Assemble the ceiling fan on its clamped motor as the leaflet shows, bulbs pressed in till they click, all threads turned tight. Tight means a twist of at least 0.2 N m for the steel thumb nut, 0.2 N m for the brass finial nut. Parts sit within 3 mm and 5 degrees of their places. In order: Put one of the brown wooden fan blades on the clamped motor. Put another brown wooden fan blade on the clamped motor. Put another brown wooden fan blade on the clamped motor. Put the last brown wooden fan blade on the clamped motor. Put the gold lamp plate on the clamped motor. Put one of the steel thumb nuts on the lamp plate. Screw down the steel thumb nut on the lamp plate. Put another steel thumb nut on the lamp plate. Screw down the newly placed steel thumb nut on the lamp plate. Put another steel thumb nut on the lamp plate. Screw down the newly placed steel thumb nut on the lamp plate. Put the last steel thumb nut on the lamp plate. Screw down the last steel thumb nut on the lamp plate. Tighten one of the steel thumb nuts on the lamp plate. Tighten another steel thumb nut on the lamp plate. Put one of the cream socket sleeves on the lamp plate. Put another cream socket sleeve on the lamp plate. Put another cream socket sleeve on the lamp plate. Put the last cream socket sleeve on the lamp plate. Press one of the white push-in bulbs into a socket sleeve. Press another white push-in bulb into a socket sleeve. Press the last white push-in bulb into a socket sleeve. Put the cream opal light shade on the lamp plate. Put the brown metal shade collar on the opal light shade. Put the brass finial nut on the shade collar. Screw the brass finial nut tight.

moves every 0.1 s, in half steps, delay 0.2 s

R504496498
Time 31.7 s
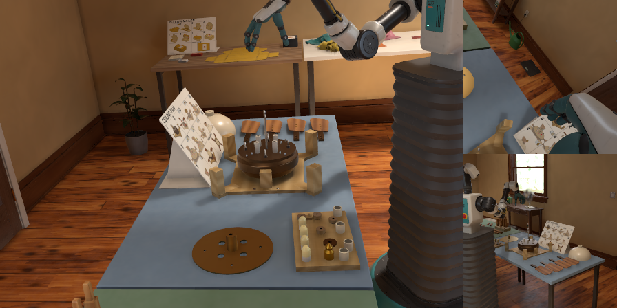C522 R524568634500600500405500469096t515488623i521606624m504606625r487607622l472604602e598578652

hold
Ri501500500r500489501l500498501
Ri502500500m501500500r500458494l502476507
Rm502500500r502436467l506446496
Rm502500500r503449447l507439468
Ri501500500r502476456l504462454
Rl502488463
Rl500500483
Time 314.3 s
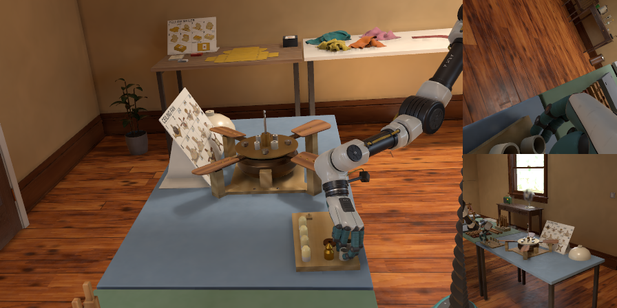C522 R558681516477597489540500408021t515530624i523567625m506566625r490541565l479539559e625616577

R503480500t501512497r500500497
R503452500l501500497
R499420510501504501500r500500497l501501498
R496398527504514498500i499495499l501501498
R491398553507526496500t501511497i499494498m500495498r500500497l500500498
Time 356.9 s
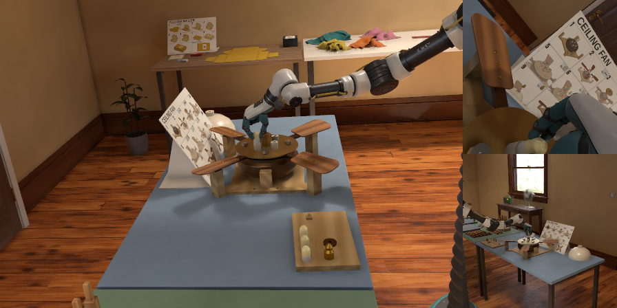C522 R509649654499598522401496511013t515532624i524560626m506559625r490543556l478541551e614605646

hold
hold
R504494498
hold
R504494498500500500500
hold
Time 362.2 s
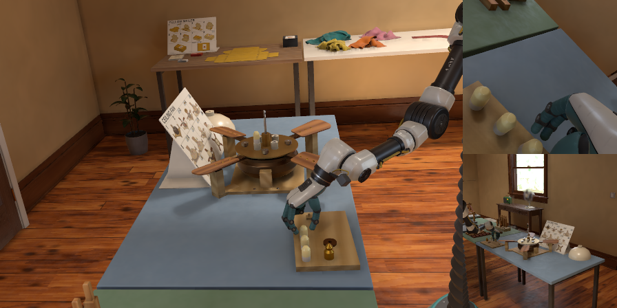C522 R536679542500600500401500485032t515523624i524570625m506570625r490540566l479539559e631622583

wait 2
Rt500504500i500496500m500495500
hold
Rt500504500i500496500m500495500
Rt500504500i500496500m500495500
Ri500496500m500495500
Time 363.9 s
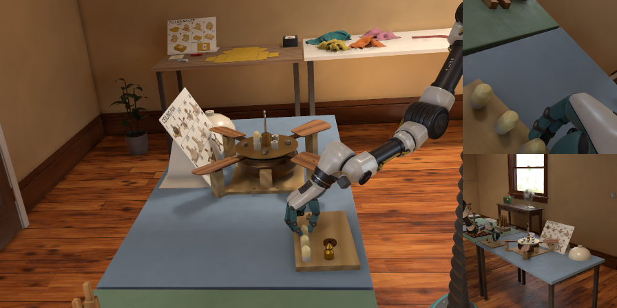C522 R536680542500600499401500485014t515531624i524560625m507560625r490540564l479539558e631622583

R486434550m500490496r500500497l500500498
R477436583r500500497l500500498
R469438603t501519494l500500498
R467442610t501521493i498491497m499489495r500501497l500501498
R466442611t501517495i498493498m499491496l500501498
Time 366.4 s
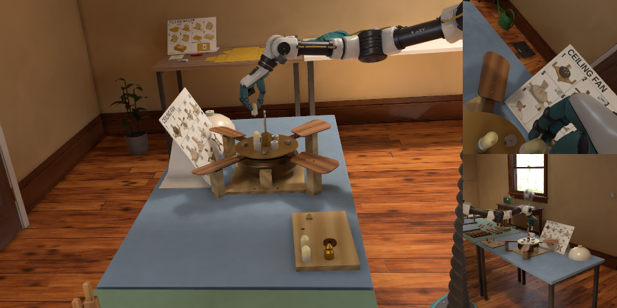C522 R510628667500600499403500476013t515532624i524559625m505559625r490543556l478541551e613582663

R506554497t501516495i499493498m501490496
R504528496
hold
hold
hold
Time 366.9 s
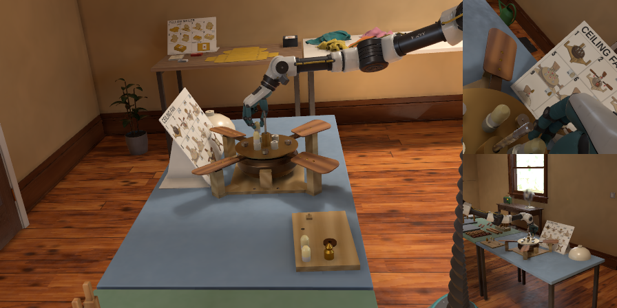C522 R510646670500600499403500477013t515531624i524559625m506560625r490543556l478541551e612589658

R507494498
hold
R507496496503498503500
R506498494506498503500
R507500496
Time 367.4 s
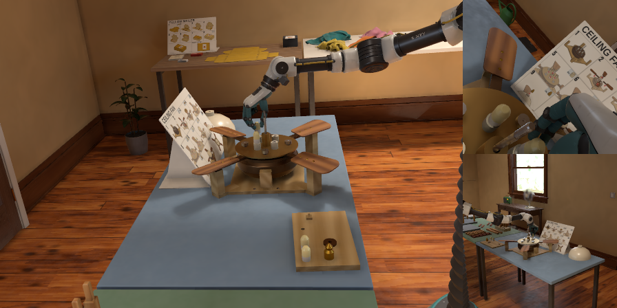C522 R510645670500600499403500477013t515531624i524559625m507560626r490543556l478541551e612589658

R507504496
R506506497
R506506497
R506502497m499489494
hold
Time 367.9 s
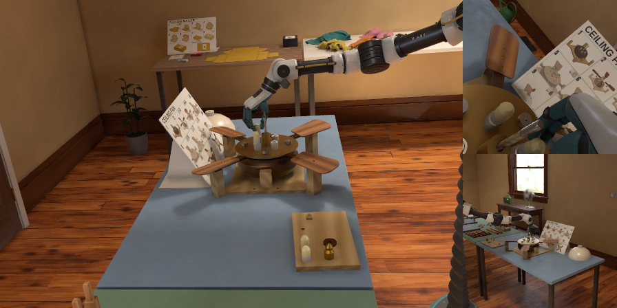C522 R510647670499600502403499476013t515531624i524559625m507560626r490543556l478541551e612590658

hold
hold
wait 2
R508494494
hold
hold
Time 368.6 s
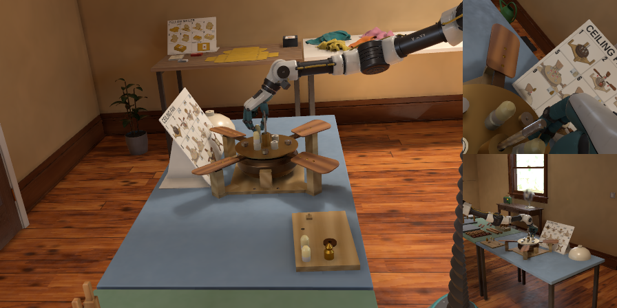C522 R510648670499600502403499476013t515531624i524559625m507559625r490543556l478541551e612590658

hold
Rt502518494i498493497
R507496498
R506502500499500501500t502519494i498492497m499488494
R504508498
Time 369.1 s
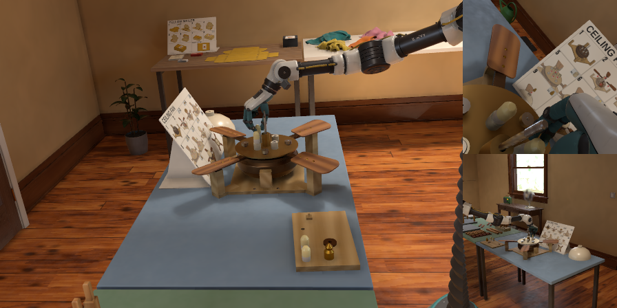C522 R511648669499600502403499476013t515531624i524559625m507559625r490543556l478541551e613590659

R504512498
R506516497500502500500t502521493i498491497m499487494
R506522497t502524491i498490496m499486493
R506526497t502527490i498488496m499485493
hold
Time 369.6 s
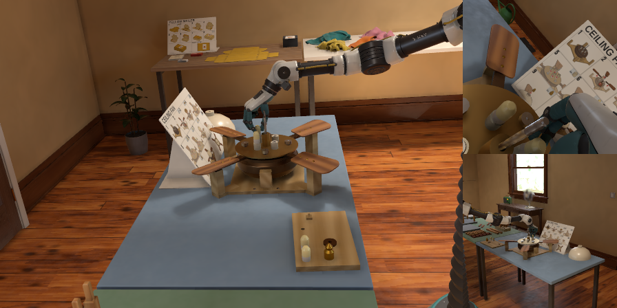C522 R511649669497600501403498476013t515531624i524559625m506559625r490543556l478541551e612591657

Rt503527489m499487494
R504516498
R504506498
R504498498
R503492497
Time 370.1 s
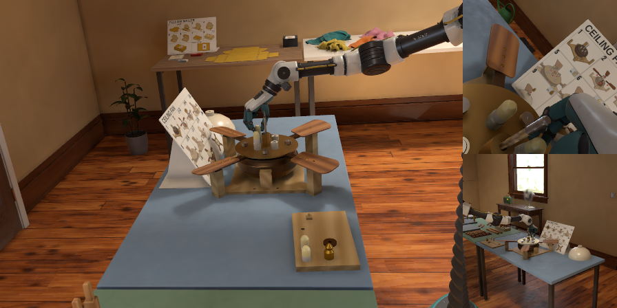C522 R511649669498600501403498476012t516532624i525559625m505559624r490543556l478541551e612591656

R504492496
hold
hold
Rt501518494i498492497m500491496
Rt500506498i499497499m500497499
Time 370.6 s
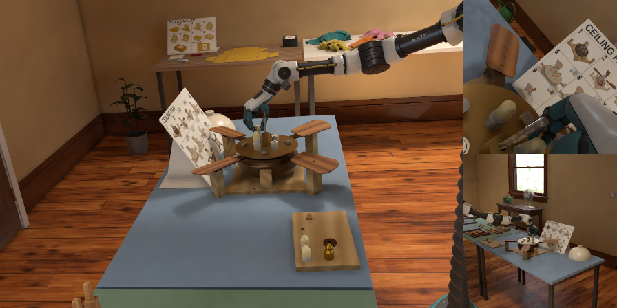C522 R511649669499600501403499477012t516532624i525559625m505558625r490543556l478541551e613591659

Rt500499500i500501500m500501500
Rt500497500i500503500m500503500
Rt500496500i500505500m500505500
Rt500493500i500510500m500511500r500498504l500499502
Rm501508500l500498505
Rt500497500i499505500r500498507l500499504
R506490500
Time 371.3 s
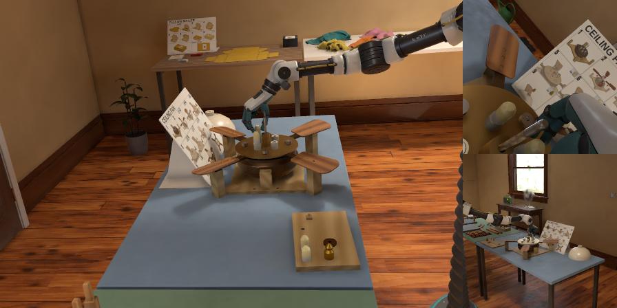C522 R510648669498600501403498477024t515526624i525565625m505565625r490542556l478541552e613591659

R504466498t500501500r500500504l501500502
R500440494501498501500r500500502
R487426479503496503500r500500502l500500502
R468426464503496503500r500500502l500500502
R463436437502494504500
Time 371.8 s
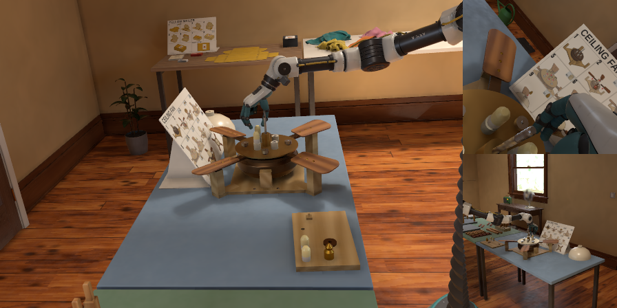C522 R510643669498600501403498476032t515523624i524570625m506569625r490541564l479540557e613588661

R466450405500492503500
R484472386497492503500l500499501
R504492377494494503500
R522512378494494500500
R531522378493496499500l501500500
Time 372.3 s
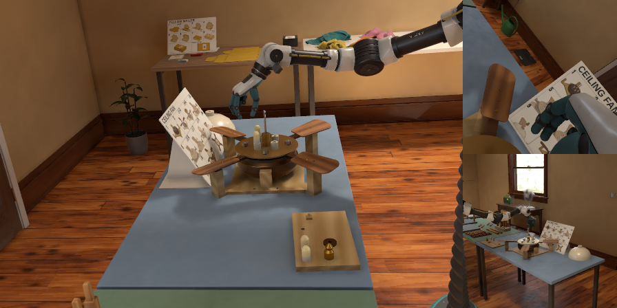C522 R501629651495600501404496471031t515524624i524570625m506569625r490541566l478540559e606589649

R535528379493496499500
R535532382493496499500
R538534382
R539534383496498499500
R539536383496498499500
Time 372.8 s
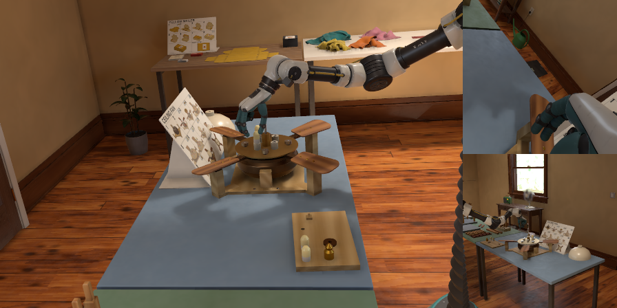C522 R507635620495600496406494467031t515524624i524570625m506569625r490541566l479539559e611602644

R538536384
R539538383499496499500
R541538384501496499500
R540536386501496499500
R539536383501496499500
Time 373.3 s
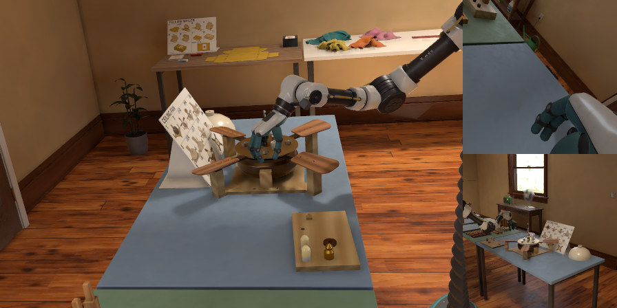C522 R517646589497600493406494466031t515524624i524570625m506569625r490541566l479539559e616615626

R538536384504498498500
R538538384504498498500
R538538384504496498500
R538536384504496498500
R537532392504498498500
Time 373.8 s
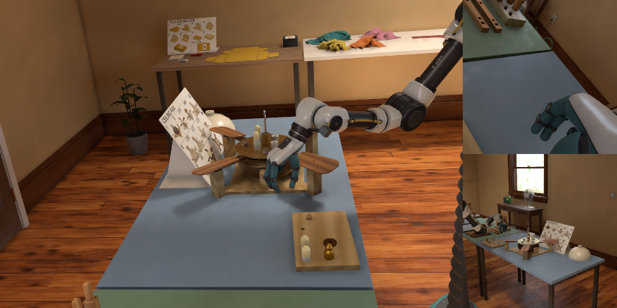C522 R526656559499600496407497463031t515524624i524570625m506569625r490541566l479539559e622622601

R534530403504498498500
R529530423503498500500
R518530449501498501500
R511524474
R507510490
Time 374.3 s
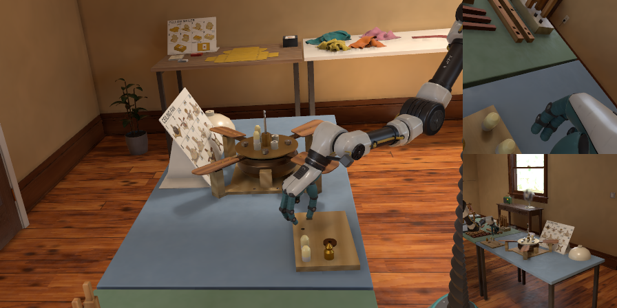C522 R534666533501600499408500461031t515524624i524570625m506569625r490541566l479539559e627618580

R503498497500500500500
R503496500
hold
R501508501
R501530501501500501500
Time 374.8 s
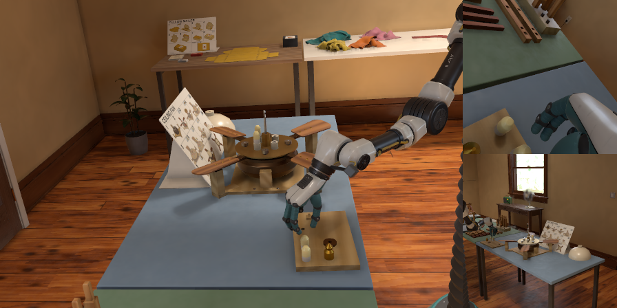C522 R535669529500600500408500460031t515524624i524570625m506569625r490541566l479539559e628617577

R500544503
R501544501
R503528500
hold
R503498500
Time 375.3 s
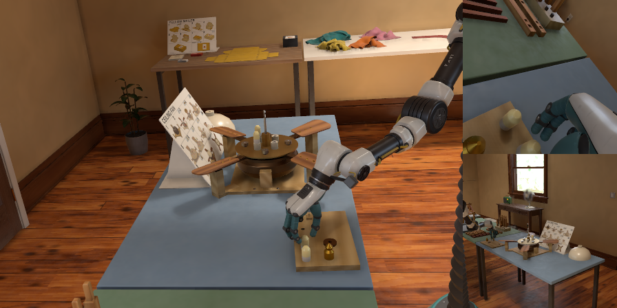C522 R535678529500600501408500460031t515524624i524570625m506569625r490541566l479539559e626615577

hold
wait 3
R500496500
R499496501
hold
hold
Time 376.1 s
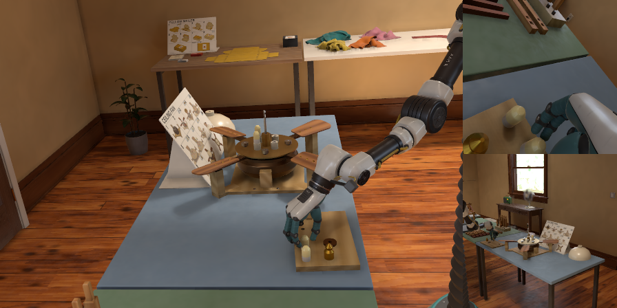C522 R535680529500600500408500460031t515524624i524570625m506569625r490541566l479539559e626615576

hold
Rt500504500i500495500m500496500
hold
Rt500504500i500495500m500496500
Rt500503500i500495500m500496500
Rt500503500i500495500m500496500
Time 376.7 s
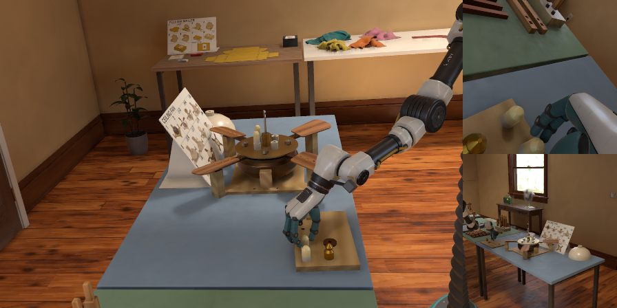C522 R535680530500600500408500460024t515527624i524566625m506566625r490541566l479539559e626615576

Rt500503500i500495500m500496500
Rt499504500i500495500m500496500
Rt500499500i500500499m500496500
Ri500500499m500496500
Rt501505499i499496499m500499499
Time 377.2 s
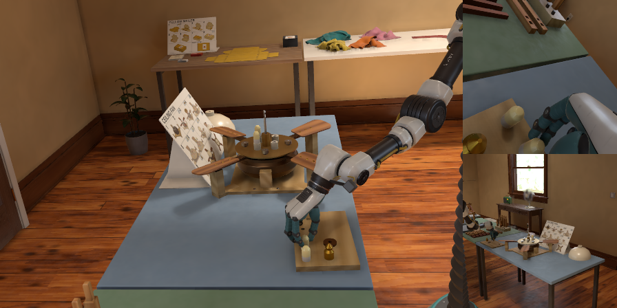C522 R535680530500600500408500460016t515529624i524561626m506561625r490541566l479539559e626615576

Rt501516496i499491498m500496498r500500498l500500498
Rt501517495r500500497
R503482503t501518495i498491497m500494497l501500497
R503456508500504500500t502518495i498490497m500493497r500500497
R502434532501512501500m500492496r500500497l501501498
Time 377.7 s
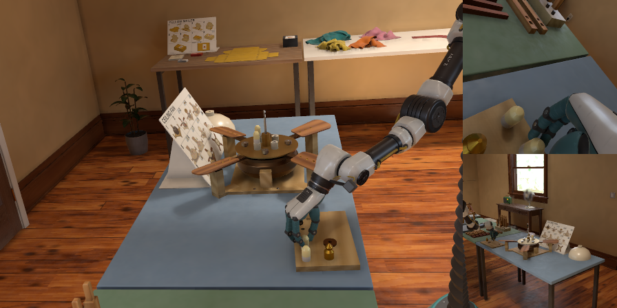C522 R535679530500600500408500460014t515531624i524560625m506559625r490541564l479539557e626615576

R503430569501522501500i498489496l500500498
R501434600503532503500t502520493i497488496m499491496r500500497l500500498
R502440615503538503500t503523491i497487495m499490495l500500498
R500442619503540500500t503525491i497486495m499489495r500501497l500501498
R499444620503542500500t503524491l500501498
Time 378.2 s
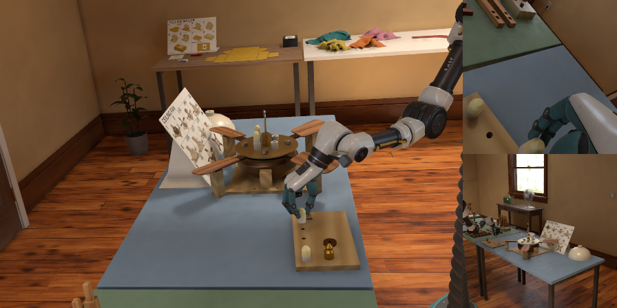C522 R535664545498600502403499477013t515531624i524559626m506559625r490540560l479539554e630622585

R499444620503542500500r500501498
R500446622503544500500
R500446622503546500500r499501499l500501499
R500446622501546499500
R499446623500546497500
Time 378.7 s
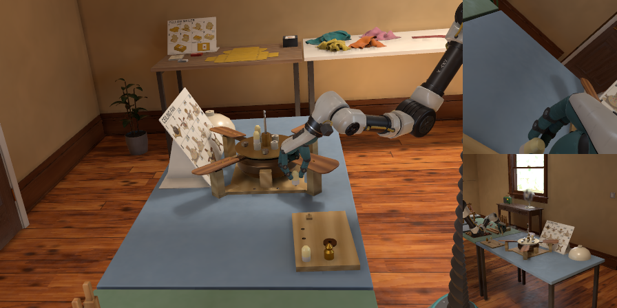C522 R534651576499600503401498514013t515532624i524560626m506559625r491541557l479540552e629627603

R497446622500546497500i497485494m500490495r500501499
R496446623500546500500
R496444623500544500500
R493444623499542499500
R490446620497538500500
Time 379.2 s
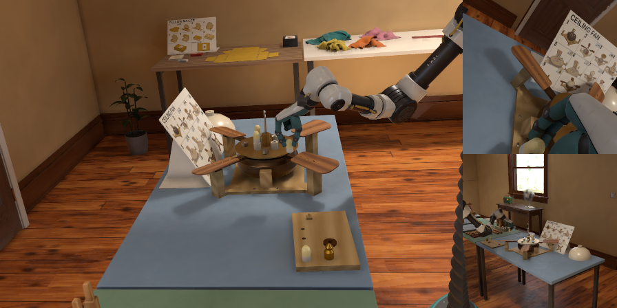C522 R534638608501600502415499553013t515532624i524559626m506559625r490543556l478541551e622622624

R489448622499536501500
R488448621500534500500
R486454622500532500500
R485464623500530500500
R485492618500526500500
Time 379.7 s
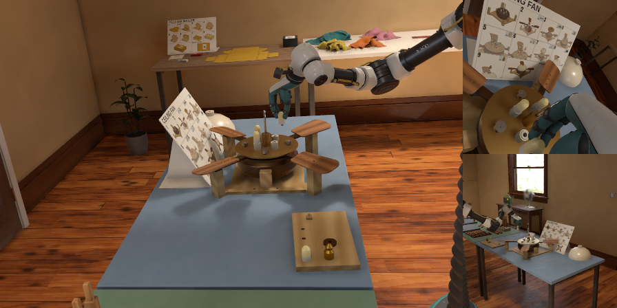C522 R530625640501600500437501578013t515532624i524559626m506559625r490543556l478541551e617605650

R484528609500524503500
R488562582500518503500
R494582547501510501500
R499584516
R503572500
